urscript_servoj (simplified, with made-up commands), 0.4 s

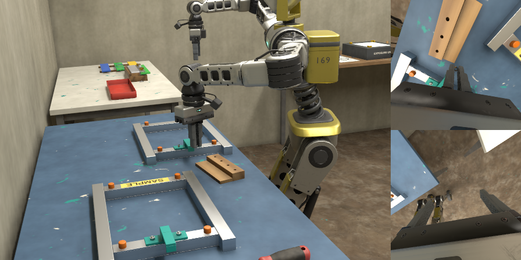R joints -25 116 29 98 113 -87 20, 403 -405 228, 0 0 -100, 0 -100 0, 110. L joints 89 83 -96 119 -93 84 -12, 350 362 79, 0 0 -100, 75 67 0, 9. Torso joints 419. Base. Camera 221 1638 533, 10 -95 -31, -100 -9 -5
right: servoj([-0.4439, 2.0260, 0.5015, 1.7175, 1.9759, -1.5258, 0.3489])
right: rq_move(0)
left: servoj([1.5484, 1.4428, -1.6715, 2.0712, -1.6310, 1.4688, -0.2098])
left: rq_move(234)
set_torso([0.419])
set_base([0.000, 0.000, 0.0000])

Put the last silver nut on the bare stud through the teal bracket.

right: servoj([-0.4424, 2.0260, 0.5014, 1.7171, 1.9770, -1.5271, 0.3485])
left: servoj([1.6235, 1.1814, -1.7487, 1.9762, -1.6020, 1.4445, 0.7840])
left: rq_move(255)
set_base([0.000, 0.000, 0.0002])
